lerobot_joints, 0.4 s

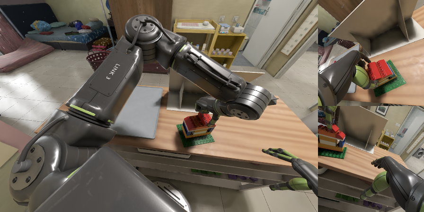R joints -13 57 12 132 -110 53 -166, 392 -242 71, 15 39 -91, 91 31 28, 96, tips 15 -12 123, 21 106 124, 4 106 125, -13 107 122, -28 104 102. L joints 114 9 -107 107 84 -99 137, 432 28 142, 1 0 -100, -73 -68 -1, 42, tips 14 -9 124, 14 -87 125, 6 -45 63, -10 -43 56, -22 -41 51. Torso joints 341. Base. Head 33 47. Camera 88 42 509, 57 38 -73, 55 -84 0
{"right_j1.pos": -12.8, "right_j2.pos": 57.0, "right_j3.pos": 12.2, "right_j4.pos": 132.2, "right_j5.pos": -110.1, "right_j6.pos": 52.9, "right_j7.pos": -166.1, "right_grip.pos": 100, "right_thumb_x.pos": 15.0, "right_thumb_y.pos": -12.0, "right_thumb_z.pos": 123.1, "right_index_x.pos": 21.1, "right_index_y.pos": 105.7, "right_index_z.pos": 124.2, "right_middle_x.pos": 4.0, "right_middle_y.pos": 106.3, "right_middle_z.pos": 125.3, "right_ring_x.pos": -12.5, "right_ring_y.pos": 106.7, "right_ring_z.pos": 121.6, "right_little_x.pos": -28.2, "right_little_y.pos": 104.4, "right_little_z.pos": 102.2, "left_j1.pos": 113.9, "left_j2.pos": 9.0, "left_j3.pos": -106.8, "left_j4.pos": 107.2, "left_j5.pos": 83.5, "left_j6.pos": -98.9, "left_j7.pos": 136.9, "left_grip.pos": 44, "left_thumb_x.pos": 14.3, "left_thumb_y.pos": -8.5, "left_thumb_z.pos": 124.4, "left_index_x.pos": 13.8, "left_index_y.pos": -86.6, "left_index_z.pos": 125.1, "left_middle_x.pos": 6.3, "left_middle_y.pos": -44.5, "left_middle_z.pos": 62.9, "left_ring_x.pos": -10.0, "left_ring_y.pos": -42.7, "left_ring_z.pos": 55.6, "left_little_x.pos": -21.7, "left_little_y.pos": -41.3, "left_little_z.pos": 50.9, "t1.pos": 340.7, "forward.pos": 0.0, "left.pos": 0.0, "turn_left.pos": 0.0, "pan.pos": 33.4, "tilt.pos": 46.9}

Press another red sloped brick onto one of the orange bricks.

{"right_j1.pos": -12.7, "right_j2.pos": 57.0, "right_j3.pos": 12.1, "right_j4.pos": 132.2, "right_j5.pos": -110.2, "right_j6.pos": 52.9, "right_j7.pos": -166.0, "right_grip.pos": 100, "right_thumb_x.pos": 14.9, "right_thumb_y.pos": -12.0, "right_thumb_z.pos": 123.1, "right_index_x.pos": 21.1, "right_index_y.pos": 105.6, "right_index_z.pos": 124.3, "right_middle_x.pos": 3.9, "right_middle_y.pos": 106.3, "right_middle_z.pos": 125.3, "right_ring_x.pos": -12.6, "right_ring_y.pos": 106.7, "right_ring_z.pos": 121.6, "right_little_x.pos": -28.2, "right_little_y.pos": 104.3, "right_little_z.pos": 102.2, "left_j1.pos": 116.1, "left_j2.pos": 11.6, "left_j3.pos": -106.5, "left_j4.pos": 105.3, "left_j5.pos": 82.8, "left_j6.pos": -99.9, "left_j7.pos": 132.0, "left_grip.pos": 54, "left_thumb_x.pos": 15.2, "left_thumb_y.pos": -1.2, "left_thumb_z.pos": 124.4, "left_index_x.pos": 14.8, "left_index_y.pos": -91.8, "left_index_z.pos": 125.2, "left_middle_x.pos": 6.3, "left_middle_y.pos": -43.9, "left_middle_z.pos": 71.5, "left_ring_x.pos": -10.0, "left_ring_y.pos": -40.9, "left_ring_z.pos": 62.1, "left_little_x.pos": -20.8, "left_little_y.pos": -39.3, "left_little_z.pos": 57.6, "t1.pos": 340.7, "forward.pos": 0.0, "left.pos": 0.0, "turn_left.pos": 0.0, "pan.pos": 33.3, "tilt.pos": 46.9}
